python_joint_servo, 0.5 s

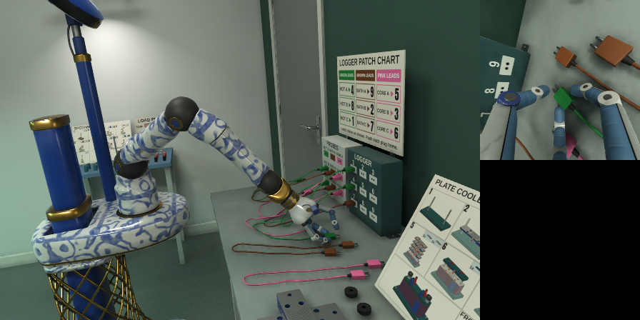R joints 52 55 32 99 32 -13 119, 651 -268 21, 67 -17 -72, -70 18 -69, 38, tips 0 -28 146, 24 13 146, -23 12 146. Torso joints 528. Base. Camera 257 -1191 547, 14 95 -26, 98 -18 -10
arm.servo_j([0.900, 0.956, 0.558, 1.733, 0.561, -0.233, 2.070])
arm.gripper.move(0.038)
arm.move_thumb(0.000, -0.028, 0.146)
arm.move_index(0.024, 0.013, 0.146)
arm.move_middle(-0.023, 0.012, 0.146)
torso.move(0.528)
base.move(0.000, 0.000, 0.000)

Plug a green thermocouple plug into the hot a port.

arm.servo_j([0.904, 0.966, 0.562, 1.731, 0.556, -0.240, 2.070])
arm.gripper.move(0.016)
arm.move_thumb(0.000, -0.015, 0.147)
arm.move_index(0.013, 0.007, 0.147)
arm.move_middle(-0.013, 0.007, 0.147)
